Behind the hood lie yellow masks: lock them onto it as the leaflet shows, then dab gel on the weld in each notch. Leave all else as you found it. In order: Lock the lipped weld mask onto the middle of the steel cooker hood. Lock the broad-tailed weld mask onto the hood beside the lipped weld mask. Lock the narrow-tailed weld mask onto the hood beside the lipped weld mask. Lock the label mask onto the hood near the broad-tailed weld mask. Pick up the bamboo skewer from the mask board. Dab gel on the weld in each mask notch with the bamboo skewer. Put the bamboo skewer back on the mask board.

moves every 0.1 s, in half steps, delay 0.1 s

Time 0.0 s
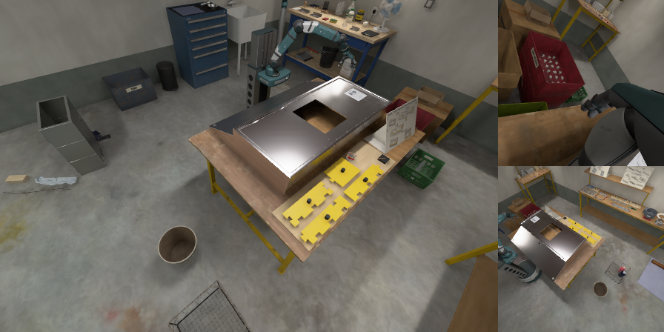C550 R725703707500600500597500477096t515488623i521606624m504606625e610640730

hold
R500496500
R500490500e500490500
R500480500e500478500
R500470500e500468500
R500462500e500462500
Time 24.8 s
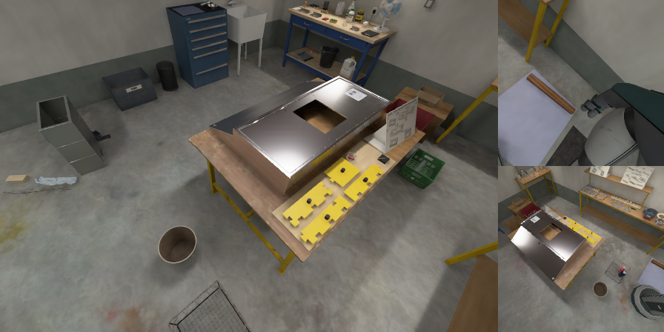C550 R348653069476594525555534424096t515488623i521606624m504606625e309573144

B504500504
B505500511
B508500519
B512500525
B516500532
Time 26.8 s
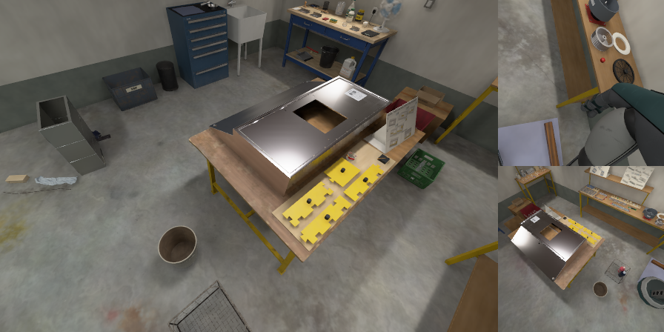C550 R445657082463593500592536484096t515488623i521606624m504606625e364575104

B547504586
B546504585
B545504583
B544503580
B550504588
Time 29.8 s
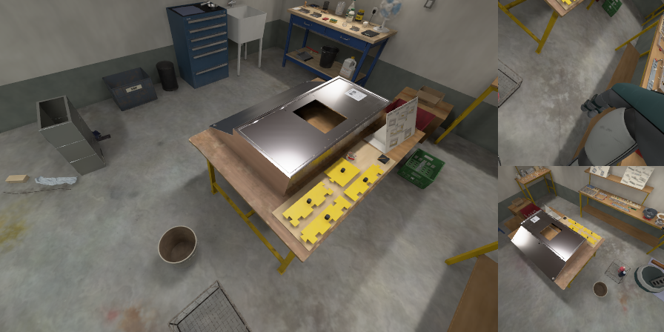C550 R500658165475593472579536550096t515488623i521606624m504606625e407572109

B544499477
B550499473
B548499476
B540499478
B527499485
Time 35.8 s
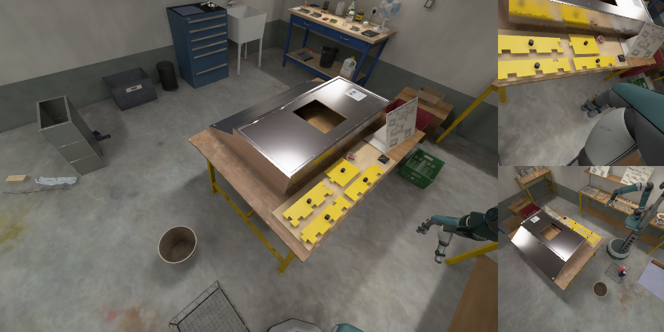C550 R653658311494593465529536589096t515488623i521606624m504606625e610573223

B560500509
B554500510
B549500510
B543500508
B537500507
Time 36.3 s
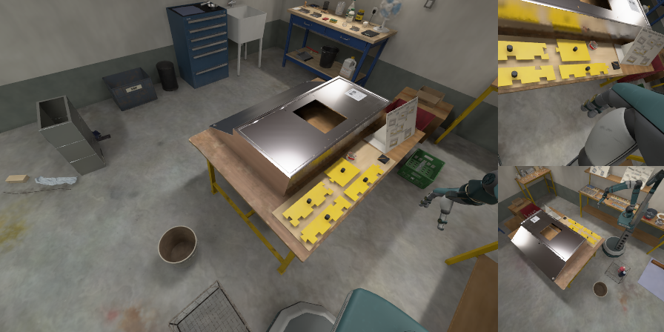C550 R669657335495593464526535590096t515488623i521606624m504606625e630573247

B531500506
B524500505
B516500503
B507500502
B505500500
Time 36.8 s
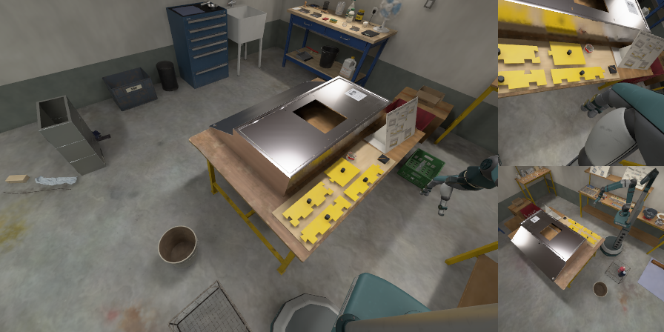C550 R676657346496593464525536590096t515488623i521606624m504606625e640573259

B513500496
B526500490
B538499483
B549499477
B557499476
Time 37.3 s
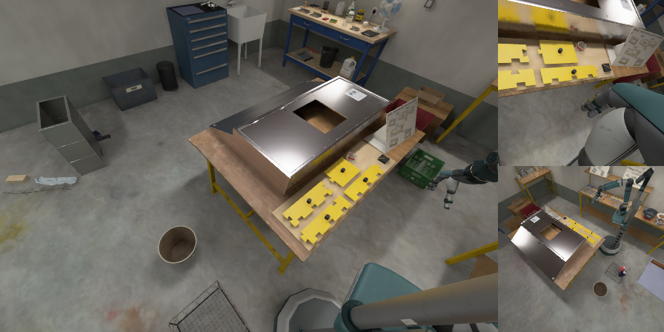C550 R688657353495593465528535589096t515488623i521606624m504606625e647573267

R503500501 B561499474
B563498472
B562498472
B559498476
B552499479
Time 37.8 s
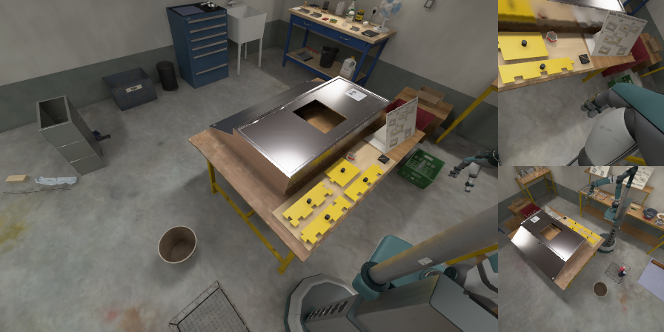C550 R722657371491593465537535586096t515488623i521606624m504606625e672573288

B542499483
B531499487
B518500493
hold
hold
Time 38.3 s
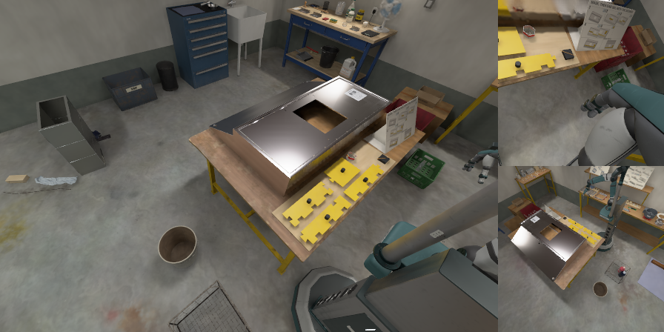C550 R740658379489593466541536584096t515488623i521606624m504606625e688573301

hold
hold
R503502501
hold
hold
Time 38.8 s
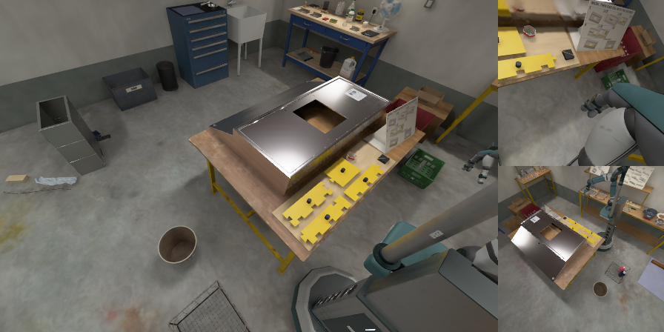C550 R739657379489593466541535584096t515488623i521606624m504606625e688573301

hold
hold
R493500503506500498500
R481498507511502496500
R465498514520502492500
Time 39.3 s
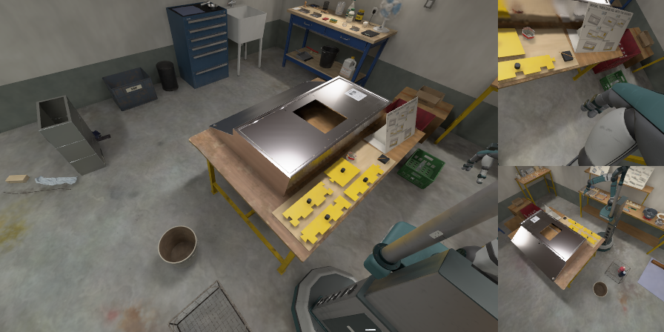C550 R738657379491594468541533585096t515488623i521606624m504606625e687573300

R452498521530502488500
R447498523534502488500
R449496523533502491500
R460498518526500494500
R473500513516500498500
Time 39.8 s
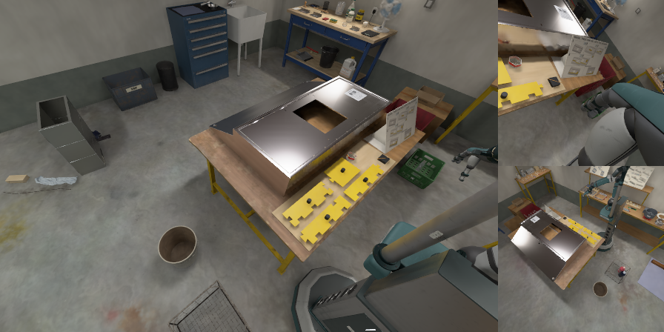C550 R727657386499600495545505589096t515488623i521606624m504606625e680572289

R486500508508500499500
hold
hold
hold
R488500503500498500500
R473500507500494500500
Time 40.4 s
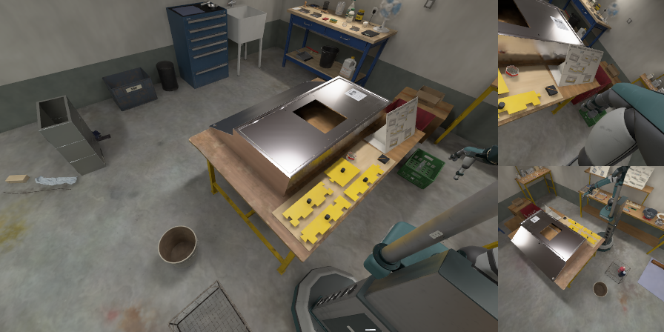C550 R724657387500600500544500590096t515488623i521606624m504606625e678572286

R451500513500486500500
R426500521500480500500
R397500528500472500500
R375500531500466500500
R362500527500462500500
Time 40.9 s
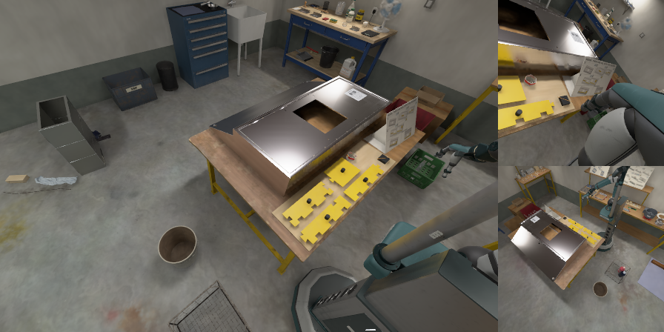C550 R709657391500600500530500595096t515488623i521606624m504606625e679573284

R359500520501464502500
R376498513501468502500
R399498506501474502500
R428500503501484502500
R453500502501490502500
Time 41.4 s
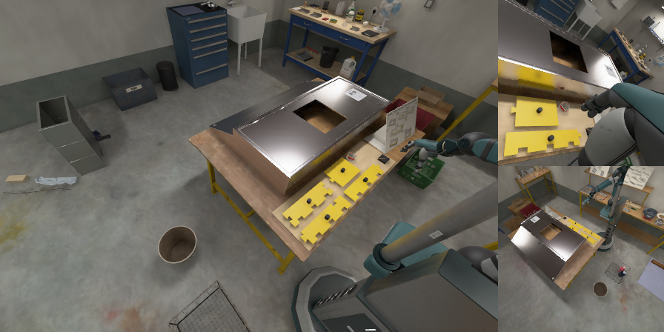C550 R679657396501600500500500600096t515488623i521606624m504606625e681572284

R472500500
hold
R496500500
hold
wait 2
Ri501500500m501500500
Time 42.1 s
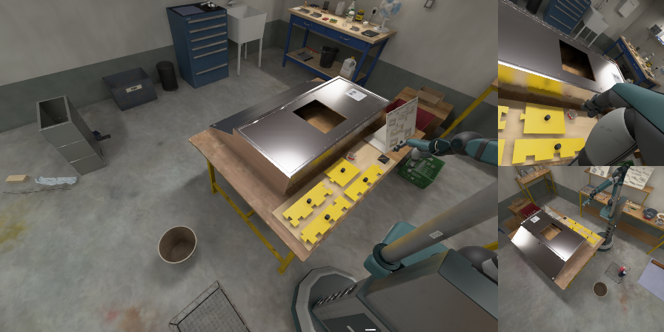C550 R672657396500600500495500600096t515488623i522606624m505606625e681572285

Ri502500500
Ri502500500m502500500
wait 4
R492510501500498500500t500501500i501499500m500499500
R479526502500494500500t500503501i501497501m500496500
R461546505500490500500t500510503i500493502m500493501
R444564505500486500500t500506501i500494501m500495500
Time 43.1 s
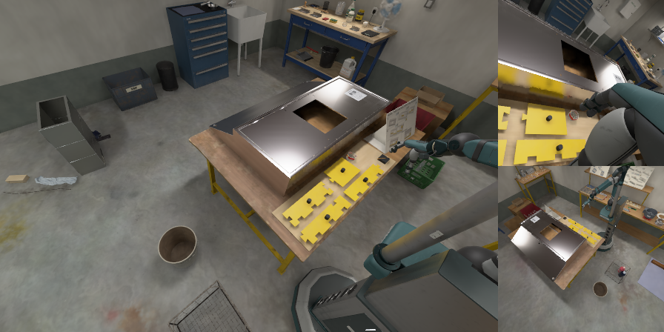C550 R670659396500600500493500600096t515489623i524604625m506605625e681572286

R431580506500482500500t500502501i500498501m500501500
R425588506500480500500t500506501i500498500m500498500
R421592506500480500500t500502500i500497500m500496500
R419592507501482502500t500502499i500492499m500490499
R416592506501482502500t500500499i500498499m500496500
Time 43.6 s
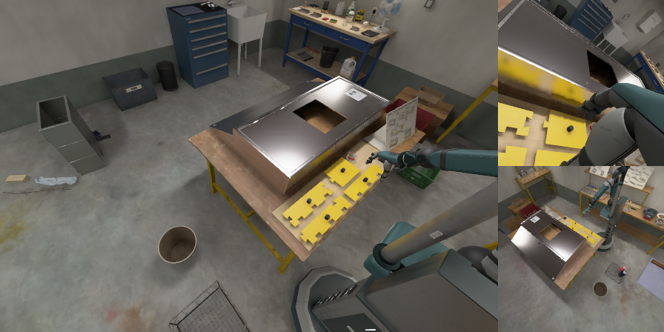C550 R653681398501600500477501597085t515498626i524597626m506599626e678573303

R416592506501482502500t500507499i500494499m500495500
R416592506501482502500t500504500m500495500
R416592506501482502500t500509500i500495500m500489500
R416592506501484502500t500504500i500494500m500495500
R418594505501484502500t500510500i500494500m500495500
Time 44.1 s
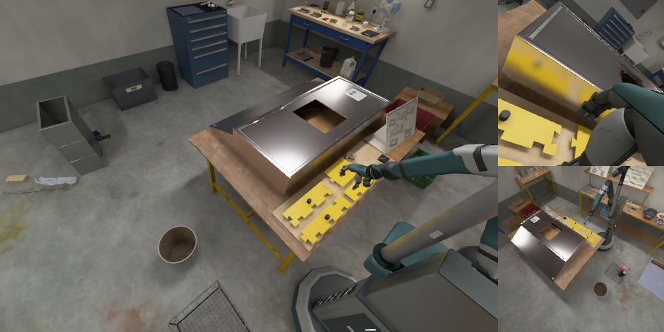C550 R633705400501600499462501592070t515504625i524589625m506589625e667581327

R418592505501484502500t500504500i500494500m500495500
R418592505501484502500t500509500i500494500
R420592504501486502500t500503500i500495500m500495500
R424594505501486502500t500503500i500495500m500495500
R439594505501490502500t500503500i500495500m500495500
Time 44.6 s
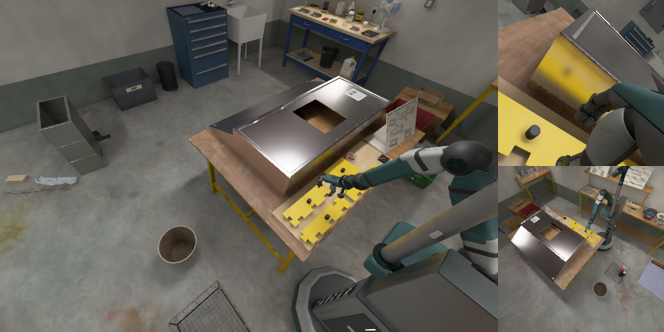C550 R612730402501600499449501586051t515514625i524580625m506581625e650599345

R458586504501494502500t500504500i500496500m500495500
R477564501t500504500
R491540499503498501500t500507499i500497500m500496499
R497518499t501515497i499492499m500492498
R499506498t499500500i500500501m500501500
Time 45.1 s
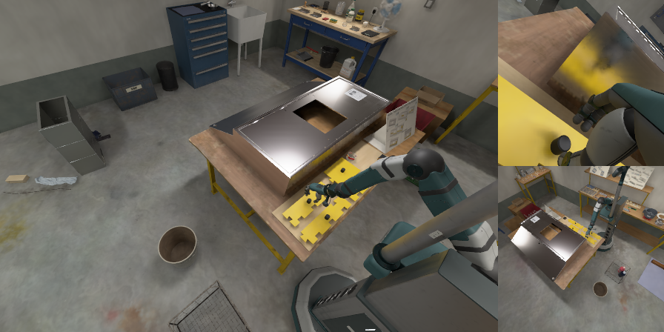C550 R602750403501600499444501583040t516519624i524574625m506574625e640615353

Rt499496501i500502501
Ri501504500
R500502500t500498500i500500499m500500501
R501514502i500499500
R503530503500502500500t500502500i500501500m501500500
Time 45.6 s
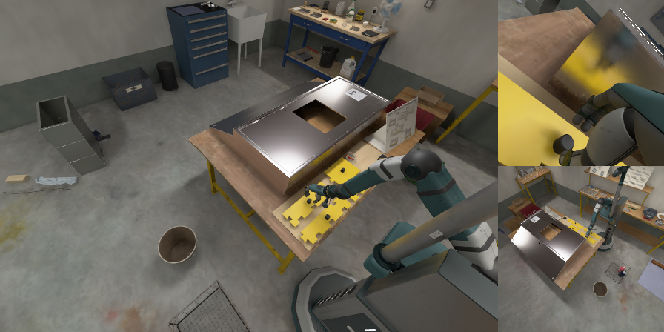C550 R602751402500600500444500583039t515520625i524573625m506574625e640616353

R503538503t500506499i500498500m500498499
R503536501t500501500i500499500
R503522501t501506499i500496499m500495499
R502508499t500498500i500501500m500501500
Rt500505500i500497500m500498500
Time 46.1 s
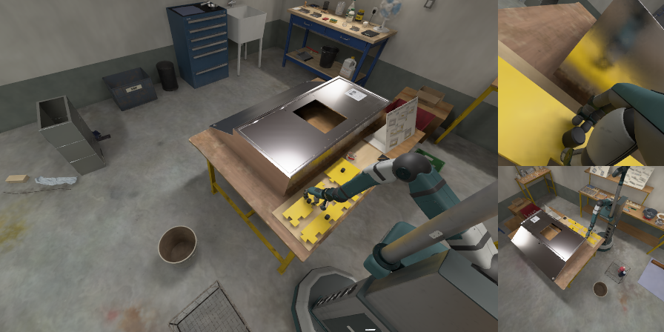C550 R603759403500600500445500583032t515524624i524572625m506571625e638623356

Rt500503501i500496501m500495501
Rt500510500i500489500m500489500
Rt500503500i500494500m500495500
Rt500505499i500497499
Rt501510497i499497498m500497498
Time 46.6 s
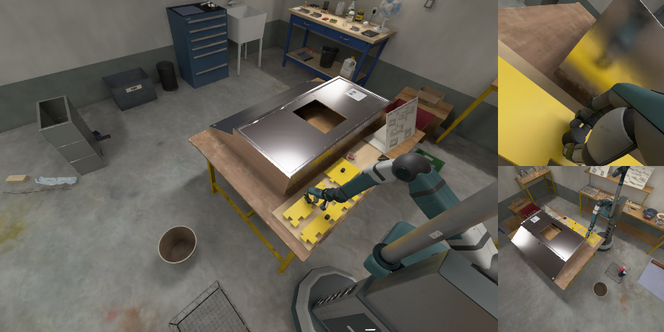C550 R603759403500600500445500583019t515530624i524564626m506564625e638623356

Rt502517495i499493498m500494497
Rt501510497i499495499m500496498
Rt501510497i499494498m500495498
Ri499494498
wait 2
R500488500
R500472500
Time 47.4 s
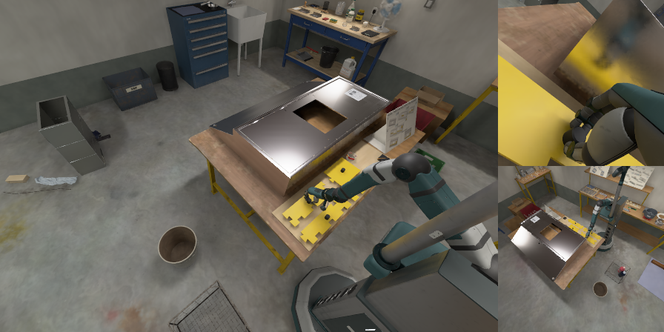C550 R603759403500600500445500583017t516532624i524564625m507564625e638623356

R501448497
R503426497
R504406494t501512496
R506394493t501514496i499493498m499493498
R505390491t501515495i499492498m499493497
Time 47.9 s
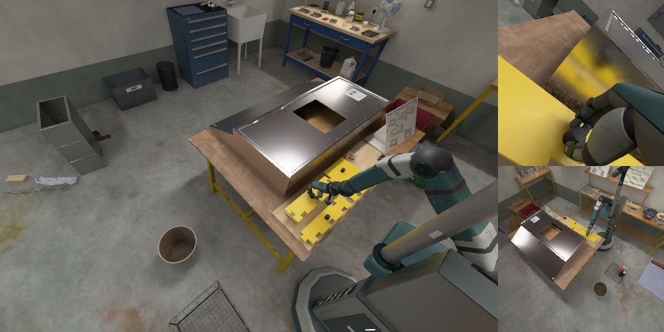C550 R603741402500600500445500583017t516533624i524564625m507564625e642610350

R505390491
R502390495t501515495i499491498m500492497
R498390501
R481402518
R462418539500498500500
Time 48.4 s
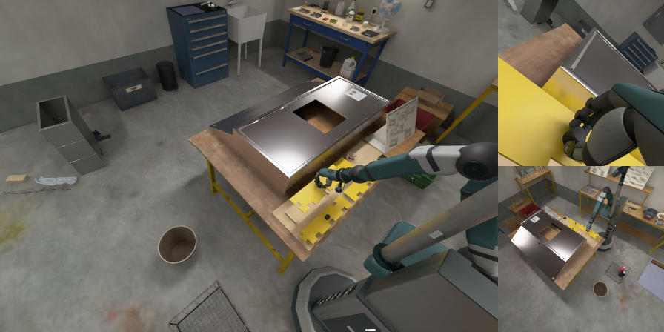C550 R604712401500600500445500583016t515533624i524564625m506564625e652591335

R450444552
R449468555500498500500
R461484542500498500500
R476490525
R489494511
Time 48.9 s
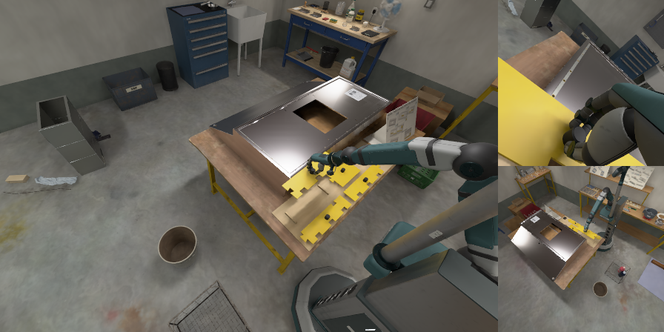C550 R592701413500600500443500582016t515533624i524564625m506564625e651592336

hold
hold
hold
B502500500
B508500500
B516500500
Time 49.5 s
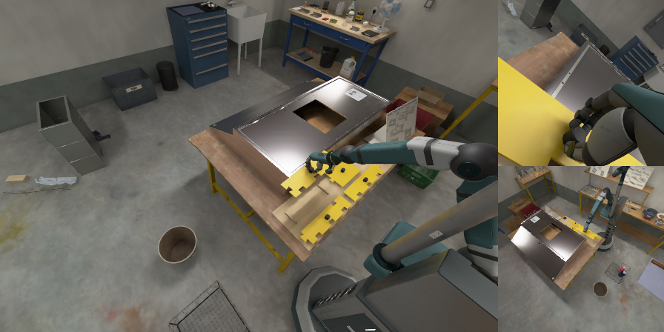C550 R591701414500600500443500582016t515533624i524564625m506564625e650592337

B525500499
B533500498
B540500498
B547500498
B554500499
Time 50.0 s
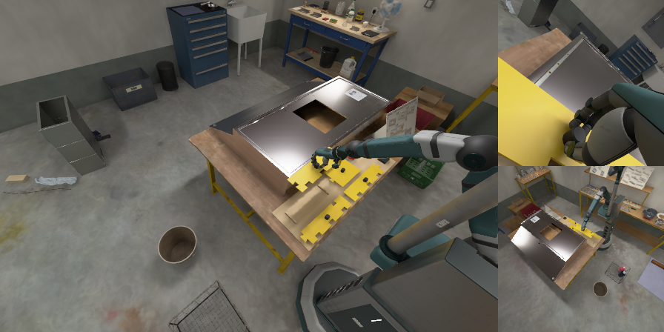C550 R602701423500600500443500582016t515533624i524564625m506564625e661592346

B559500499
B564500500
B567500500
B570500501
B571500501
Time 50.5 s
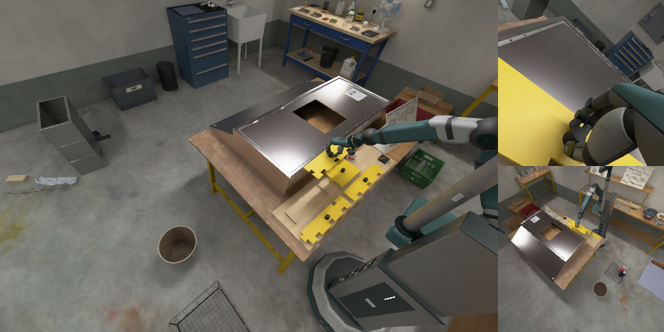C550 R627701444500600500443500582016t515533624i524564625m506564625e686592367

B571500501
B570500501
B568500501
B566500501
B562500500
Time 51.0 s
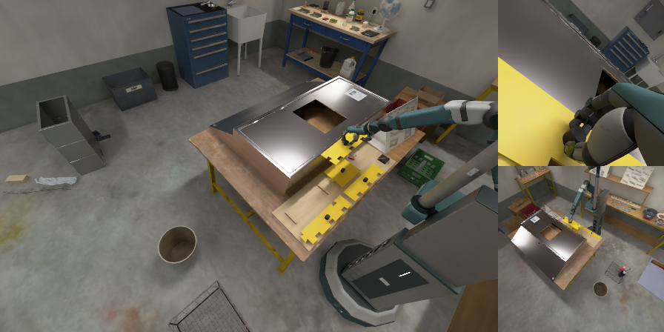C550 R655701468500600500443500582016t515533624i524564625m506564625e714592391

B557500500
B551500500
B545500501
B538500501
B530500500
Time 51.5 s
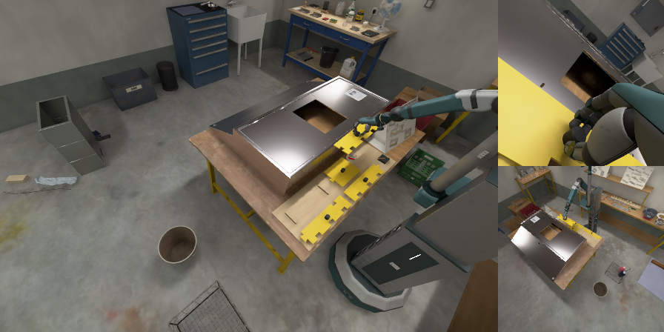C550 R678701487500600500443500582016t515533624i524564625m506564625e737592410

B522500500
B514500500
Ri498491497m500493497
hold
hold
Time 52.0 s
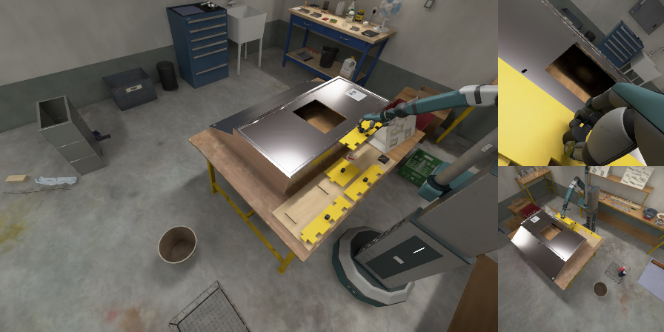C550 R686701494500600500443500582016t515533624i524564625m506564625e745592417

hold
hold
R494500511 B500500500
R484504526
R473510550
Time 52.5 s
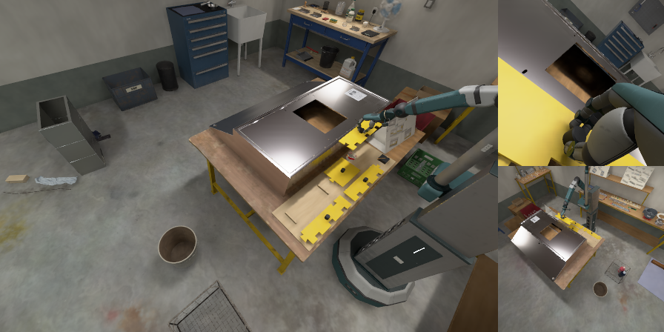C550 R685701495500600500443500582016t515533624i524563625m506564625e744593417

R461516574501502502500
R450518591
R446520597503502503500
R451528588
R463536573
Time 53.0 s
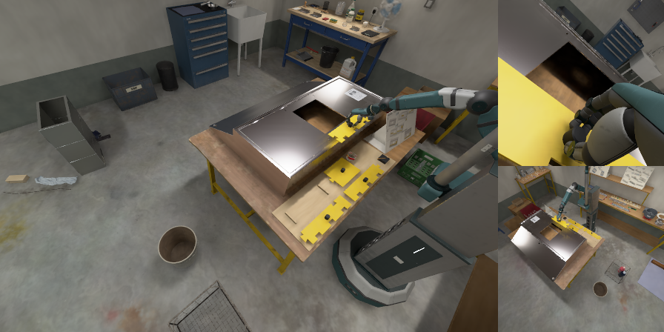C550 R674705515500600500444500583016t515533624i524563625m506564625e737609429

R479536543
R493530516
R500516500
hold
R500498500501500502500
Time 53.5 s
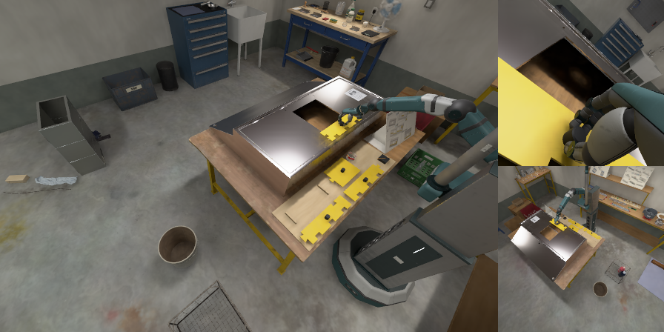C550 R669713525499600501444499583016t515533624i524563625m506564625e733623436

hold
R502498499
hold
R502498499500500500500
hold
R502498499
hold
R502498499
hold
R502502499
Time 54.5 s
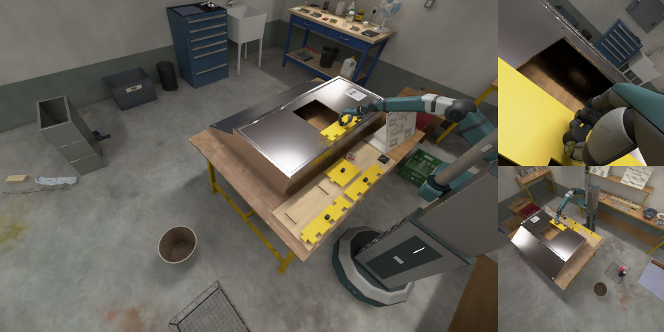C550 R669713525499600501444498583016t515533624i524563625m506564625e733622436

R499510498
R501514497
R502514495
R504510494
R504506494
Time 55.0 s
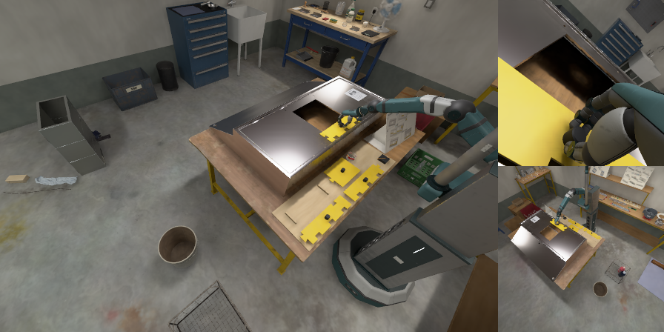C550 R669716524499600501444498583016t515533624i524563625m506564625e733623436

R505504496
R502504499
R500502500
hold
hold
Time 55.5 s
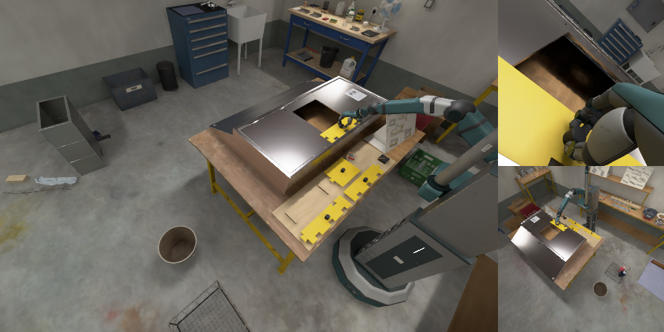C550 R670718524499600502444498583016t515532624i524564625m506564625e733623436

R500502500t501508498i499495499m500496499
Rt501500500i500499500m500499500
Rt500498500i500502500m500502500
Rt500496500i500504500m500504500
Rm500504500
hold
Rt500497500i500501500m500501500
hold
R502492499t500495500i500503500m500502500
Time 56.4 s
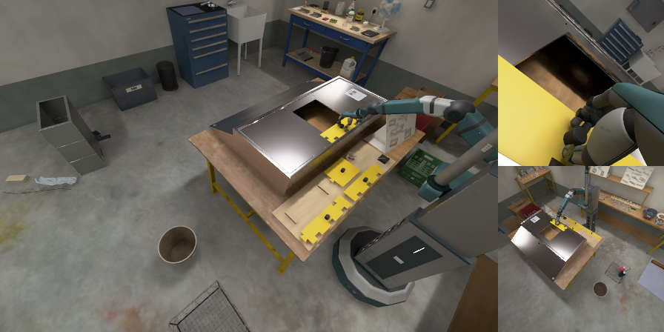C550 R670718523499600502444498583025t515528624i524568625m506568625e733623437

R502480499
R506462489t500493500i500506500m500506500
R515446468
R530444441t500495500i500505500m500505500
R544458416497498499500m500503500
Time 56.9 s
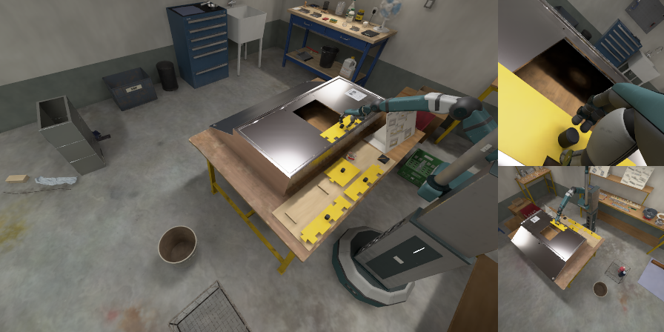C550 R671711521499600502444498583038t515520624i524573625m506573625e735616433

R553478397497498497500t500497501i500503500m500503500
R558496386497496497500
R560510381
R560524381497496499500
R560532381497496499500
